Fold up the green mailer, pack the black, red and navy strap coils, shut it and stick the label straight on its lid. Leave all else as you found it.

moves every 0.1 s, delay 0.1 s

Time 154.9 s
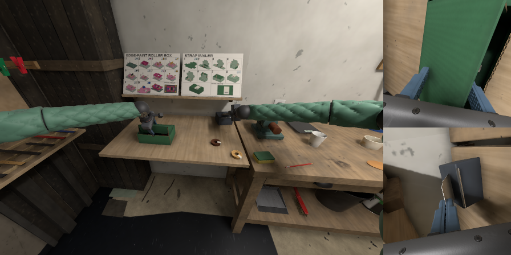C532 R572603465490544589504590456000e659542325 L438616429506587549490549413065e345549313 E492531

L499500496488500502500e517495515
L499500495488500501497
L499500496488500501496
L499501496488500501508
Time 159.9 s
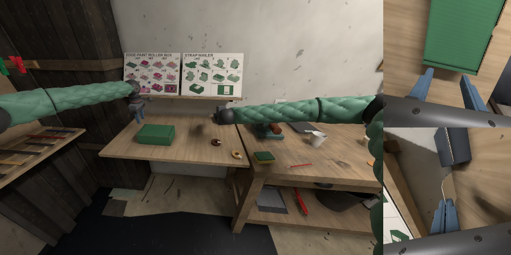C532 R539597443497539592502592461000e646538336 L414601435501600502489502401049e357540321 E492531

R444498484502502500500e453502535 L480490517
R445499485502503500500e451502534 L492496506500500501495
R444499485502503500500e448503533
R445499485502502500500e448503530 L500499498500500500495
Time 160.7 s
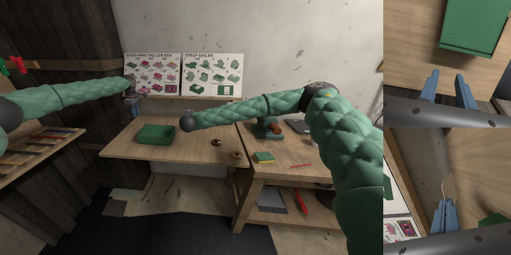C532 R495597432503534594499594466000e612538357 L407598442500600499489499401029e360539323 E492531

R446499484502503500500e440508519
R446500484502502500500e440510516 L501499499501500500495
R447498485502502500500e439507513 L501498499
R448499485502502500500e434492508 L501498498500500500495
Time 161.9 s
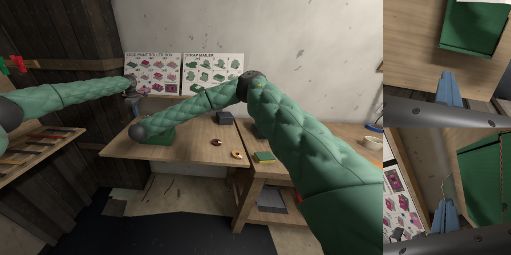C532 R447597419511529595496596471000e558530366 L408598442500600499489499401000e361539323 E492531

hold
hold
hold
hold
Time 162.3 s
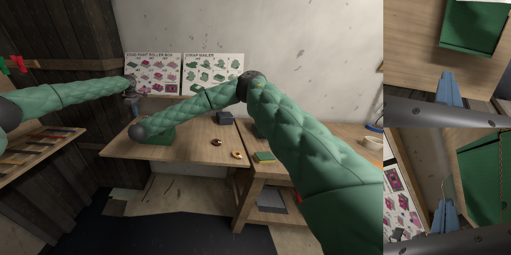C532 R447597419510529595497596471000e558530366 L408598441500600499489499401000e361539323 E492531

R504508501 L524502497
R506517502 L546507495e523507518
R506521502 L558510494e527506520
R505517500500499500500 L555509494e527508520
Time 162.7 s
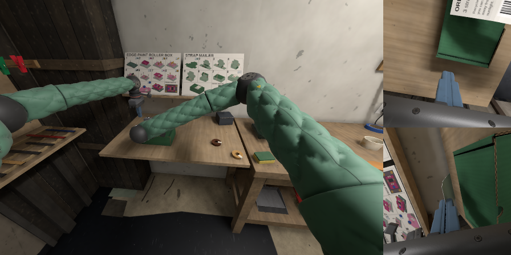C532 R448601420510529595497596471000e558532367 L418600441500600499489499401000e364540326 E492531

R502515496 L555510493500499500500e528509519
R500512494 L552511493e529510519
R499511493 L547518493e528515519
R500511494 L538526494e524521517
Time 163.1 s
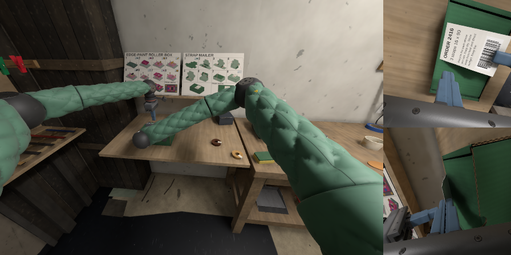C532 R448608419510529595497596471000e557536367 L440605438500600499490499401000e372540331 E492531

L524526495e518520513
R501502498 L509519498e512517509
L500512499e508514506
L500507498
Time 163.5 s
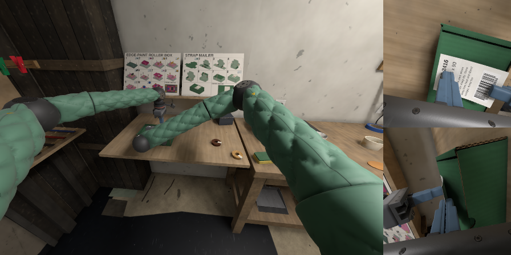C532 R448612418510529595497596471000e556539367 L450616437500600499490499401000e376545334 E492531

hold
L501503499
hold
hold
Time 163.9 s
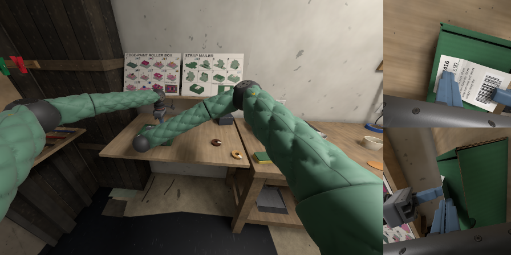C532 R448612418510529595497596471000e556539368 L450617437500600499490500401000e376546335 E492531

R501497499500500500513
R501494497
R499490486e494495499
R499487474500500500511e487480496 L501502500
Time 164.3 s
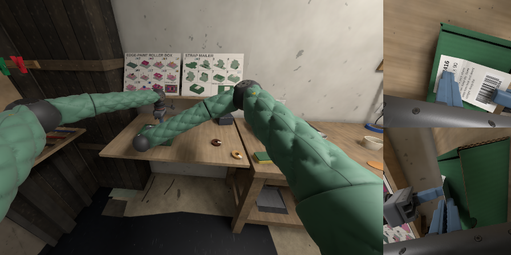C532 R448611418510529595497596471013e556539368 L450617437500600499490499401000e376546335 E492531

R503486470498500500500e491477495 L501495499
R510484471496501500505 L500489496
R522483474493501501500 L499489481
R532481475489500502505 L498494466e482500490
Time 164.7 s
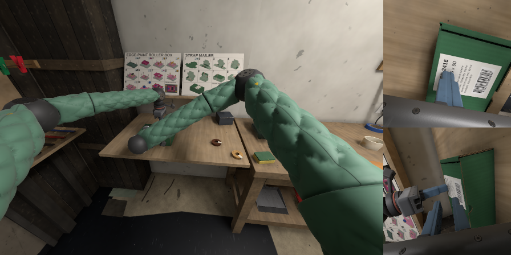C532 R451606405510533594497594467019e555529365 L450615436500600499490499401000e376545334 E492531

R538481475488500502500 L499504472e488503493
R539480475487500501505 L500510488e500509501
R538482476487501501500 L501502499
R536483479487501501500 L500490498
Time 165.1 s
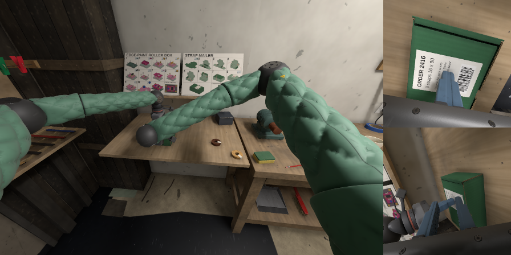C532 R465598395509549587495587451029e573523364 L449617427500600500490500401000e369544331 E492531

R523490486492500501500 L499488481
R508495494 L497495466
L497506474
L498513490e501509502
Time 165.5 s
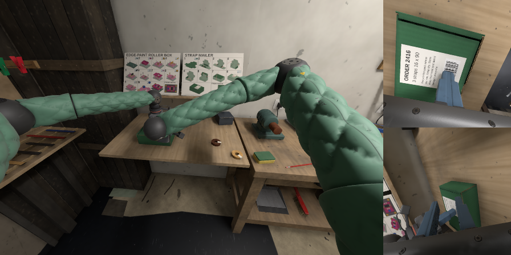C532 R473594390508557582494582443029e585520361 L448614419500600500490500401000e363543327 E492531

L501511499
L502503500
hold
hold
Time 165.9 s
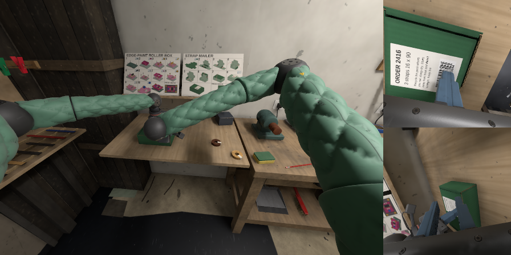C532 R473595391508557582494582443029e586521362 L448618418500600499490500401000e362544326 E492531

hold
hold
R502499499
R503499500
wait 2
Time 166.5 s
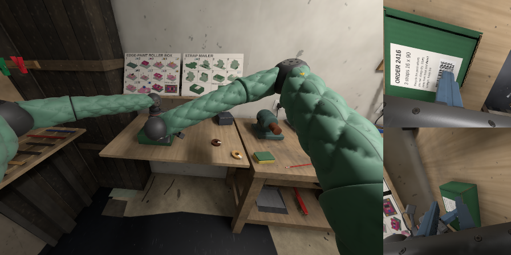C532 R473595391508557582494582443029e586521361 L448618418500600500490500401000e362544326 E492531

R501498499
hold
L500491499500500500512
L496472499
L485461498500500500516e496487495
L469466495e487488488
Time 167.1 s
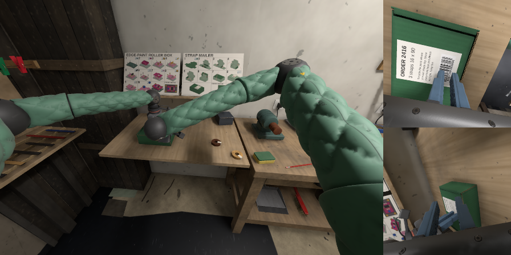C532 R473595391508557582494582443029e586520361 L446611418500600500490500401016e362543325 E492531

L456475494500500500515
L450478495
L449480495500500500514e480498482
L450481495
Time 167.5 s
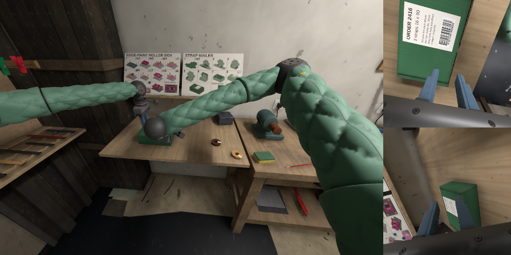C532 R473594391508557582494582443029e586520361 L427600416501600500490500401041e352538317 E492531

L452480495500500501515
L453480495e486501486
L463484496e491498490
L482491497e498501498
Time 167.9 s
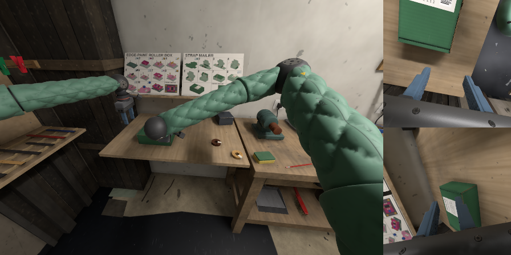C532 R474595391508557582494582443029e587520361 L406593415500600500490500400060e342536306 E492531

hold
hold
hold
hold
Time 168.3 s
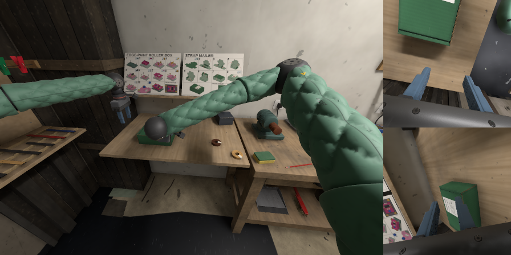C532 R474595391508557582494582443029e587520361 L404592415500600499490499401060e341535304 E492531

hold
L503498498
hold
hold
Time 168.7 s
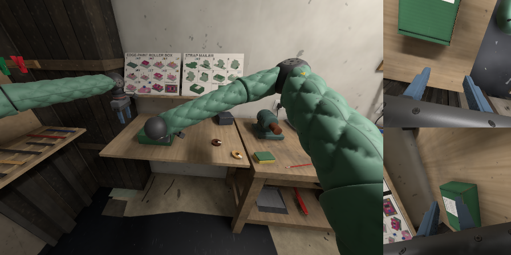C532 R474595391508557582494582443029e587520361 L404592414500600500490500401060e341535304 E492531

hold
hold
hold
L501498499
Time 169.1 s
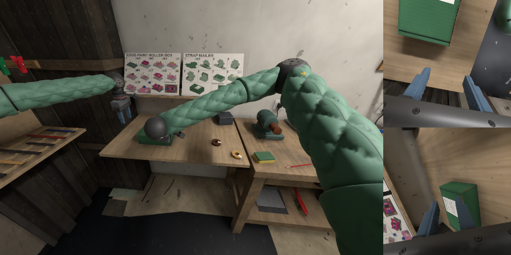C532 R474595391508557582494582443029e587520361 L404592414500600500490499401060e341535304 E492531

hold
hold
hold
hold
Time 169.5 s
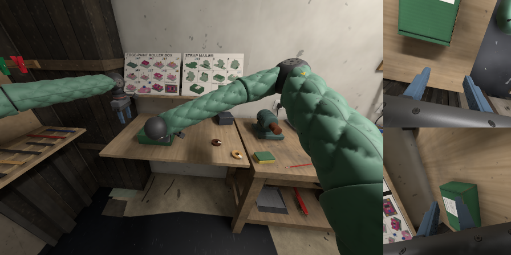C532 R474595391508557582494582443029e587520361 L404592414500600500490500401060e341535304 E492531

done
